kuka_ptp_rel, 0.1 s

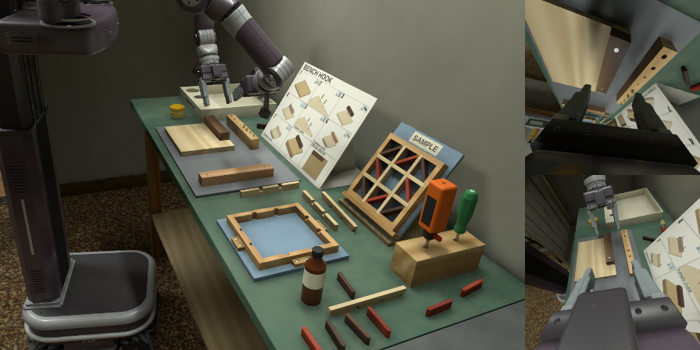R joints 14 84 4 48 -132 -84 38, 532 -138 223, -20 82 -53, 97 24 1, 68. L joints 1 65 15 96 -77 -29 9, 464 90 127, 18 -47 -86, 93 37 -1, 75. Torso joints 905. Base. Camera 323 -1449 637, 18 87 -45, 98 -17 6

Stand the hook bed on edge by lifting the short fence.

L: PTP_REL {A1 -0.28, A2 0.21, A3 -0.43, A4 0.00, A5 -2.16, A6 -0.57, A7 0.39}
